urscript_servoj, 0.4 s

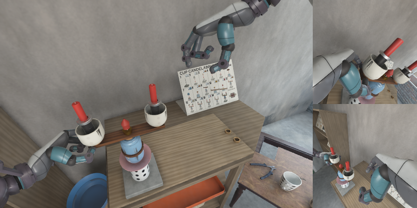R joints 125 66 -95 119 91 -56 55, 630 -174 484, -6 40 -91, 99 17 1, 36, tips 22 19 142, 23 97 143, 9 54 93. L joints 47 29 -9 87 93 -73 21, 752 165 290, -27 -89 -37, -96 29 0, 19, tips 25 -30 133, 26 -85 136, 9 -55 78. Torso joints 534. Camera 374 142 652, 69 -41 -59, -57 -82 -10
servoj([2.1822, 1.1454, -1.6507, 2.0741, 1.5890, -0.9860, 0.9666]) # right
rq_move(177) # right
set_thumb([0.022, 0.019, 0.142]) # right
set_index([0.023, 0.097, 0.143]) # right
set_middle([0.009, 0.054, 0.093]) # right
servoj([0.8278, 0.5003, -0.1636, 1.5119, 1.6264, -1.2656, 0.3637]) # left
rq_move(214) # left
set_thumb([0.025, -0.030, 0.133]) # left
set_index([0.026, -0.085, 0.136]) # left
set_middle([0.009, -0.055, 0.078]) # left
set_torso([0.534])

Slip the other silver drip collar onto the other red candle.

servoj([2.1658, 1.1870, -1.6327, 2.0561, 1.6869, -0.9892, 0.8410]) # right
rq_move(176) # right
set_middle([0.009, 0.055, 0.093]) # right
servoj([0.8242, 0.4992, -0.1643, 1.5106, 1.6260, -1.2646, 0.3624]) # left
rq_move(245) # left
set_thumb([0.025, -0.039, 0.130]) # left
set_index([0.028, -0.073, 0.131]) # left
set_torso([0.535])
